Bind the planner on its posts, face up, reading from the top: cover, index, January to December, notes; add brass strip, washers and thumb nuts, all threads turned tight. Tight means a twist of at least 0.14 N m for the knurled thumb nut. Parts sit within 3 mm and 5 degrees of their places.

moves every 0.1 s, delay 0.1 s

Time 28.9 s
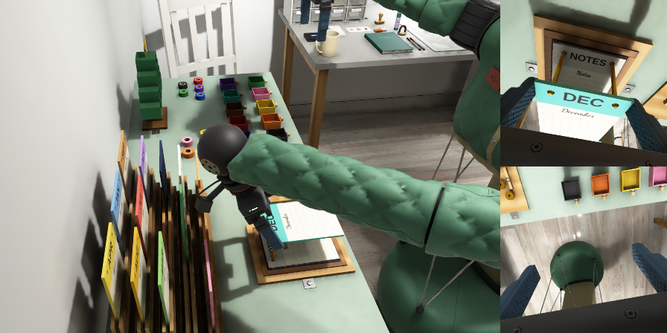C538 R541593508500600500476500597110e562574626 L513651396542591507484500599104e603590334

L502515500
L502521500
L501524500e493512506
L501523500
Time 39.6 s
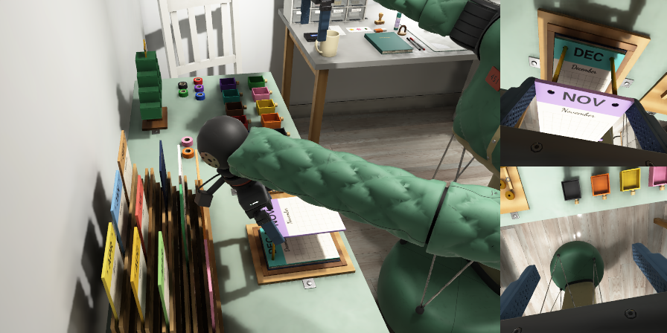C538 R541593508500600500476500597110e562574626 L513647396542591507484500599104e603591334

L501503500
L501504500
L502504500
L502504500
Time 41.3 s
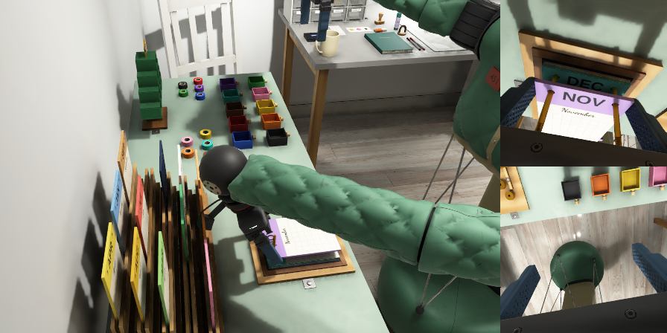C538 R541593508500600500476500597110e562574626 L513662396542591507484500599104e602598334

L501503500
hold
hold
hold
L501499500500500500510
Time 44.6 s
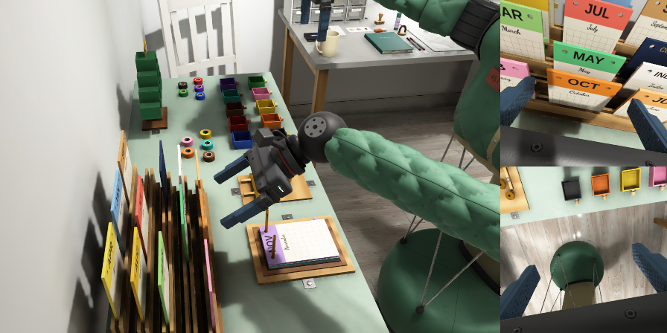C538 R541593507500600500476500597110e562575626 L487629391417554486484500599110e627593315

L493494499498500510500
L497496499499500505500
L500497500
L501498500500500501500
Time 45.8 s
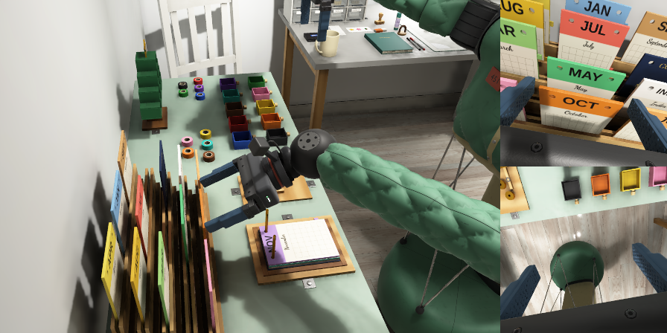C538 R541593508500600500476500597110e562575626 L480631390411543486484500599110e625599315

L498511499
L500506500
L500502500
hold
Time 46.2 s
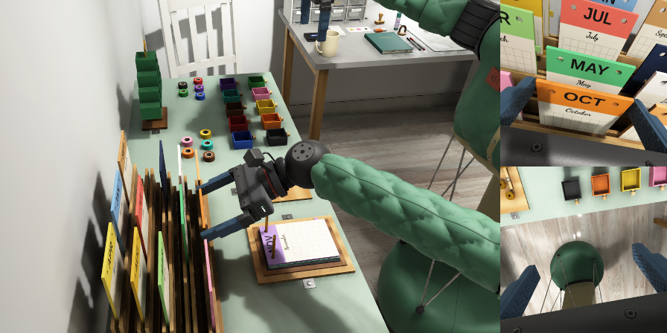C538 R541593507500600500476500597110e562575626 L478636390411543486484500599110e624602316

hold
hold
L501499500500500500490
hold
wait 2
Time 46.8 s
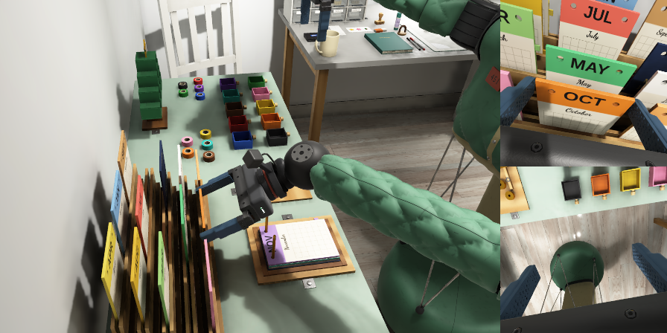C538 R541593508500600500476500597110e562575626 L478636390411543486484500599104e624602316

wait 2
L501495501
L502489501
L502482500e497491502
L501476500
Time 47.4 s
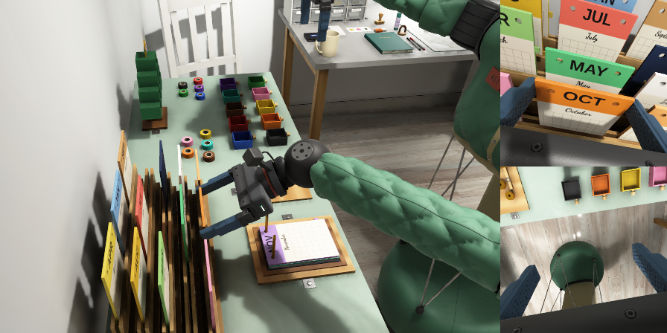C538 R541593508500600500476500597110e562575626 L478635390411543486484500599104e624601316

L501471500
L501466500
L501458500
L502451501500500498500
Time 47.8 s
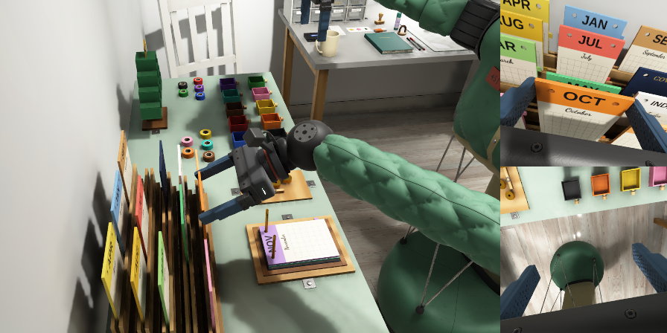C538 R541593508500600500476500597110e562574626 L478623390411543486484500599104e624595316

L503457501501500494500
L505473501502500487500
L507491501503500483500e491479509
R501499500 L508502502503500482500
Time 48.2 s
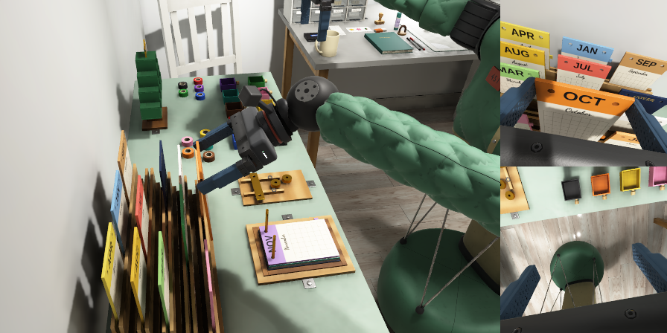C538 R541593508500600500476500597110e562574626 L479607390415552486484500599104e624585317

L508506502504500481500
L508506502504500481500
L510507502503500482500
L511508502503500482500
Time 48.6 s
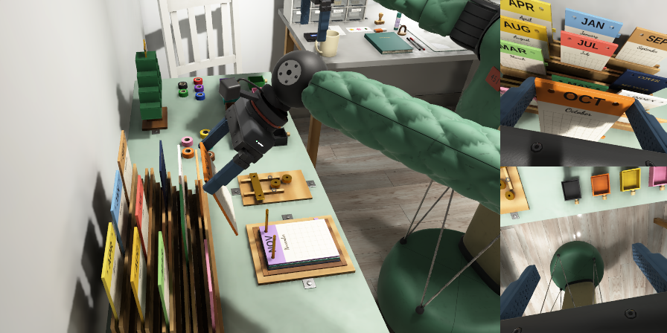C538 R541593508500600500476500597110e562574626 L482610390433573490484500599104e621579321

L513510502503500481500
L515512503503500481500
L517514503503500481500
L518516503503500482500
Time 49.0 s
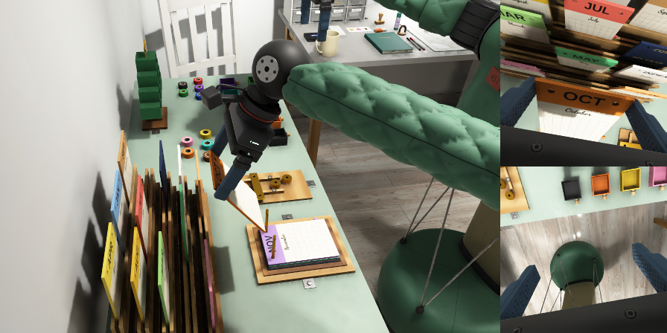C538 R541593508500600500476500597110e562574626 L487615392455589493485500599104e617577324

L520518504503500482500
L521519504503500481500
L522519504503500481500e485505511
L522520504503499481500
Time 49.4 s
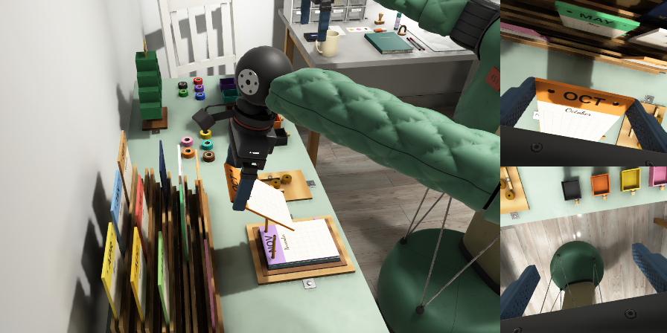C538 R541593508500600500476500597110e562574626 L495623393481598497485500599104e613579327

L522519505503500482500
L522519505504500481500
L522517504504500481500
L522518503503500481500
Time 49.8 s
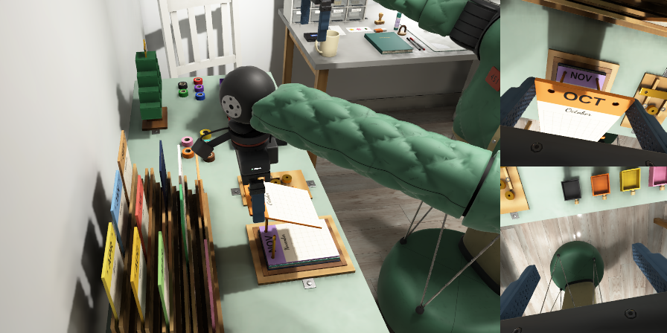C538 R541593508500600500476500597110e562574626 L505633395513599502484500599104e608583330

L519519504503500483500
L516523503503500484500
L511523502502500487500
L505519500501500492500
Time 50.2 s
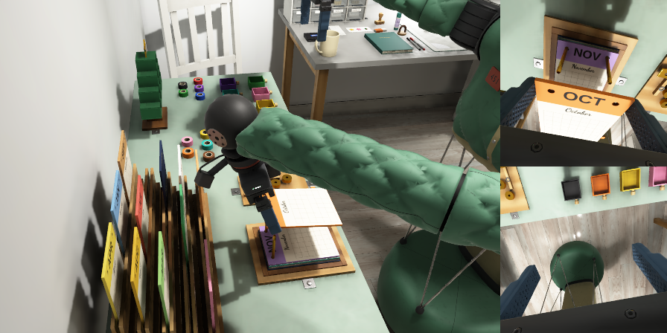C538 R541593508500600500476500597110e562574626 L512641396534594506484500599104e605587332

L502511500
L501503500500500499500
hold
hold
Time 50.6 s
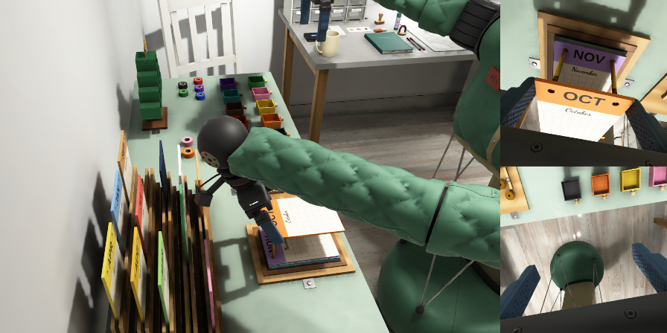C538 R541593508500600500476500597110e562574626 L513647396542591507484500599104e603591334

hold
L502500500
L502501500e495501505
L502503499
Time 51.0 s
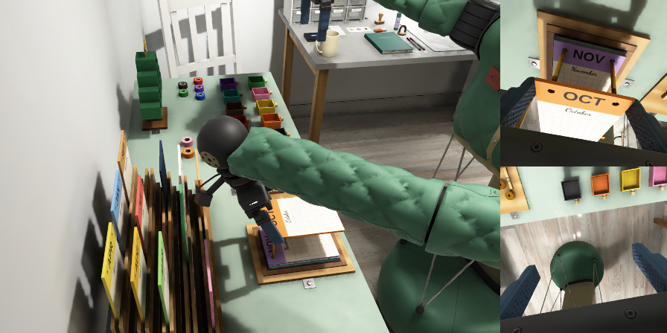C538 R541593508500600500476500597110e562574626 L513647397542591506484500599104e603591334

L502503500
L502504500
L501504500
L501503499
